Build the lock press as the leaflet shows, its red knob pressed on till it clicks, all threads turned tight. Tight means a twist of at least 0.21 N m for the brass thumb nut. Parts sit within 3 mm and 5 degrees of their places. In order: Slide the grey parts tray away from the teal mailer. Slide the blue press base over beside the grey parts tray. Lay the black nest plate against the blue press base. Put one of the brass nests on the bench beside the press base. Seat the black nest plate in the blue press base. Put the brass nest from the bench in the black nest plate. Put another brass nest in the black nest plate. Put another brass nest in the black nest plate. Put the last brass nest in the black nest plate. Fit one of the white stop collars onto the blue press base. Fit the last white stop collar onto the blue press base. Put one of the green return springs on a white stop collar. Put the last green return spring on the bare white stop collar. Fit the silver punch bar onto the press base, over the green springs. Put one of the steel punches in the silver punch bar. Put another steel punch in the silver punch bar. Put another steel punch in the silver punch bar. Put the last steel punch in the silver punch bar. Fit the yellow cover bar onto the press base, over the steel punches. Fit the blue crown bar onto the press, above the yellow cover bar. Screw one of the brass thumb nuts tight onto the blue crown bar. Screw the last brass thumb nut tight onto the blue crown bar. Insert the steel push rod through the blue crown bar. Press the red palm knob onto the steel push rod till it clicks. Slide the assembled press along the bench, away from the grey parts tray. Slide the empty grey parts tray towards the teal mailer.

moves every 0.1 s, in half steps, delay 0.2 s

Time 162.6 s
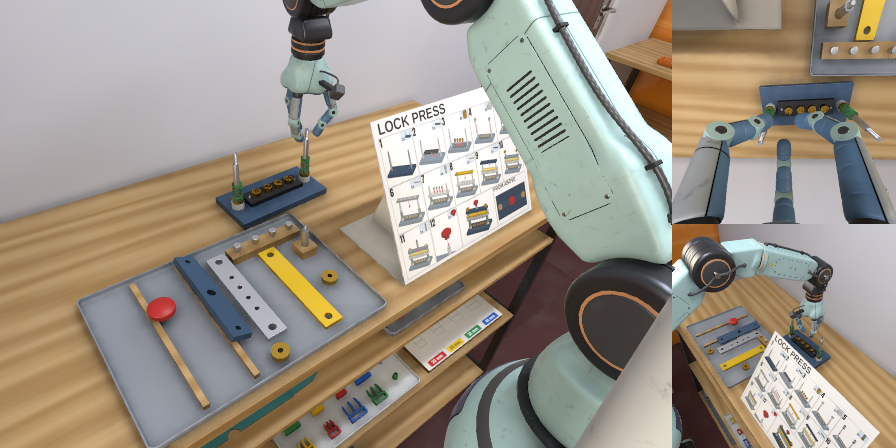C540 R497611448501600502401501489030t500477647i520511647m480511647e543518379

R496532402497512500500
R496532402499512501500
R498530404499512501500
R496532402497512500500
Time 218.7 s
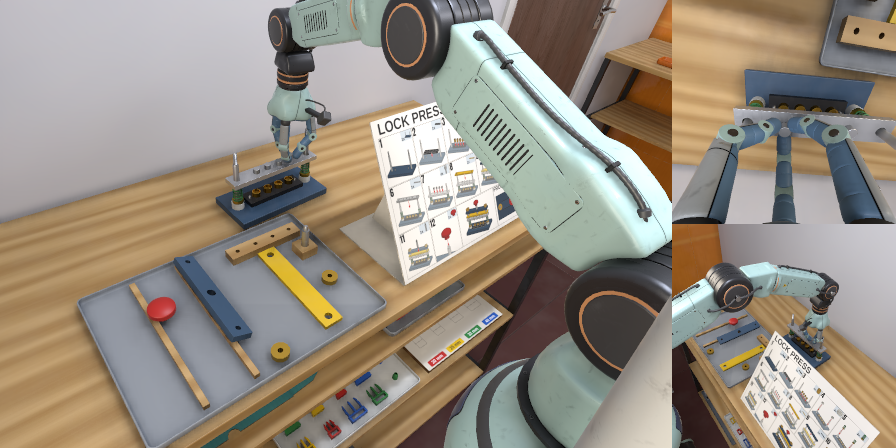C540 R490629460499600498404499471010t500488646i512507646m489507646e536541391

Rt500502499i496498498m503497498
Rt500501500i499499500m501499500
Rt500499500i501501500m499501500
Rt500497500i503501500m498502500
hold
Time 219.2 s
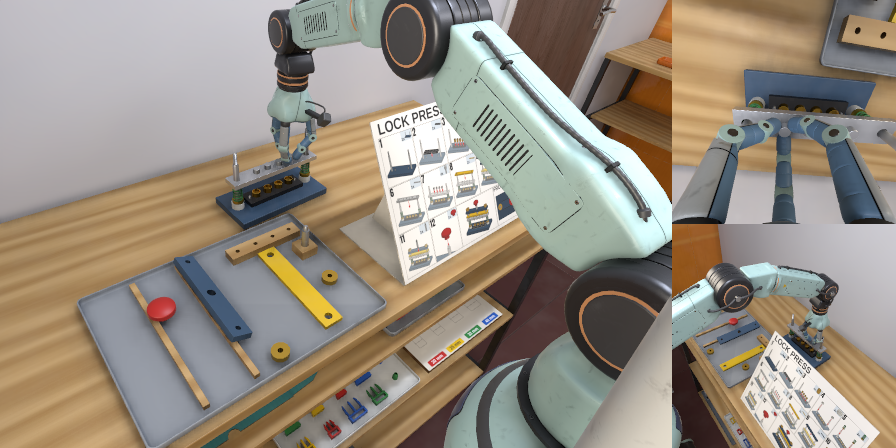C540 R490629460499600498404499471011t500487646i512507647m488507646e536541391

Ri501501500
R500498500
R501482496500502500500m499500500
R502464489500504500500t500499500m499500500
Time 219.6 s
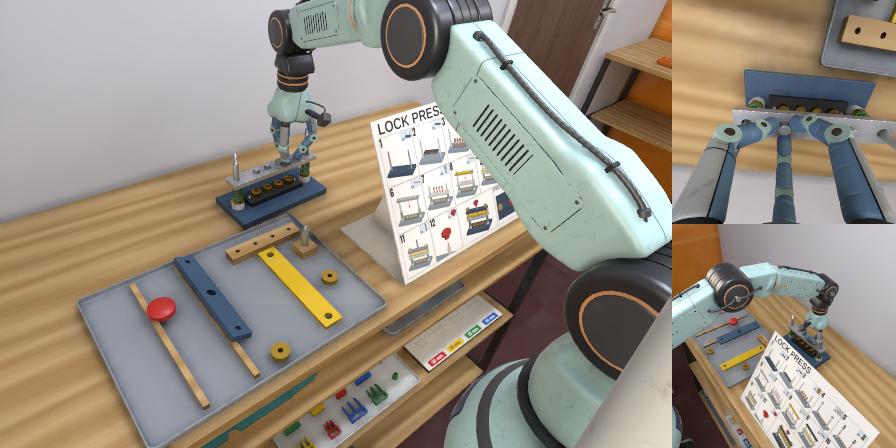C540 R490629460499600498404499471015t500485646i514508647m487508646e536541391

R507458468500512500500
R514466445500520500500t500493500i505503500m494503500
R519484423500530500500t500484500i513507500m487508500
R523504405500536497500i512507500
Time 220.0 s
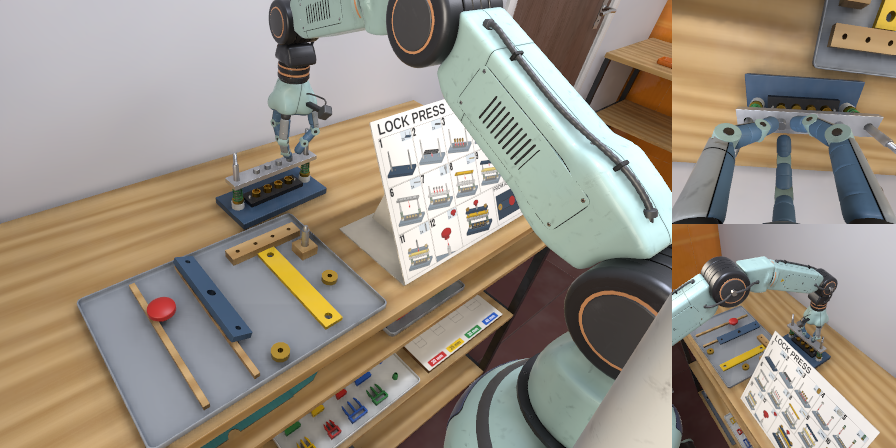C540 R491622455499600498402499478017t500484646i514508647m486508646e538529386

R527514398500538497500
R524518398499540499500
R526518397499542499500
R527518395499540499500
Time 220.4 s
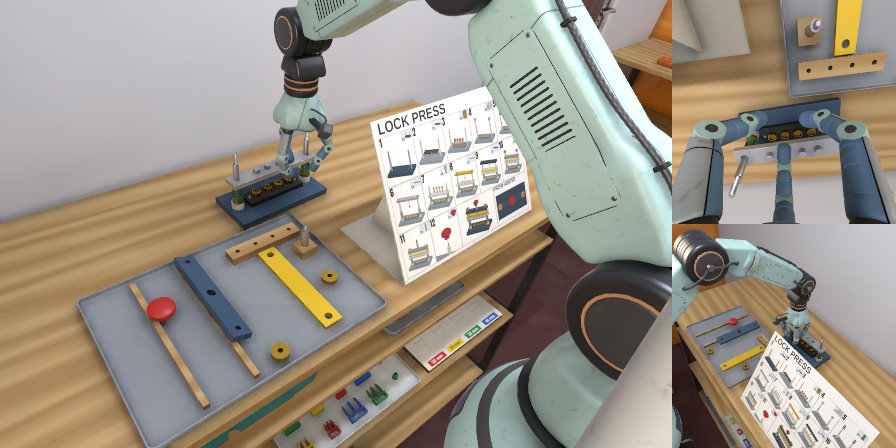C540 R496623435499600499400499505046t500469646i526515647m474515646e542513374

R527518395499540499500
R527520395500540500500
R526520400500538500500
R526520397499540499500
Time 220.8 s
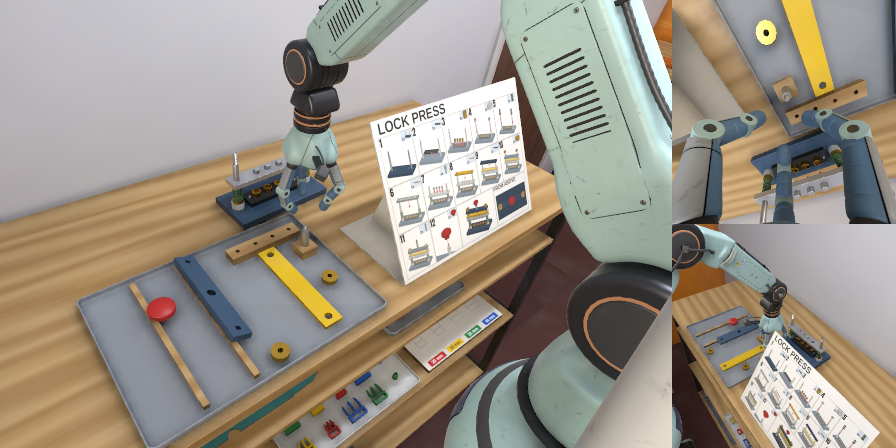C540 R501627412499600500406499535047t500468646i527516647m473516646e545503363

R524518398499540499500
R526518397499540499500
R526520402499538499500
R521522414499534499500
